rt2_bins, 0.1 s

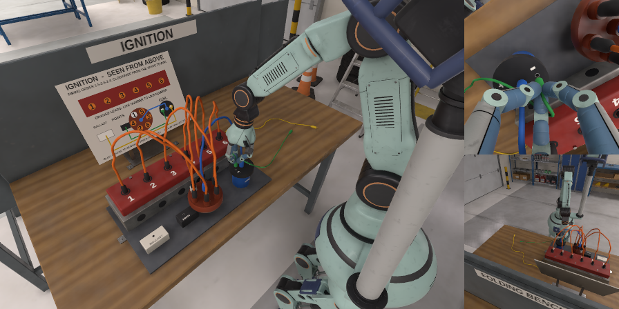R 397 61 990, 8 10 -99, 94 33 11, 2, tips 0 -9 147, 8 5 147, -8 3 146. Base. Camera 32 579 1621, 43 -58 -69, -80 -60 1

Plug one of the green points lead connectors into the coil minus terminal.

0 128 128 127 129 128 128 255 128 128 128 128 128 128 128 128 128 128 128 128
